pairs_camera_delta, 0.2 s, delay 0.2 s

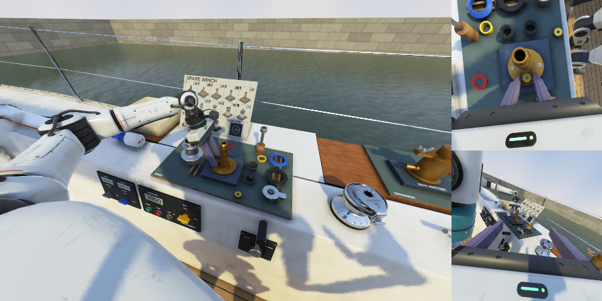R 355 225 73, -47 -52 72, 86 -46 22, 128. L -41 39 628, 34 78 52, -31 62 -72, 34. Base. Head 33 40. Camera 494, 0 -76 -65

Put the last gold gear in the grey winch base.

L: position x=-13 y=-21 z=-44 rotation rx=+0.1 ry=-2.1 rz=+0.9 | head pan=-0.1 tilt=+0.0
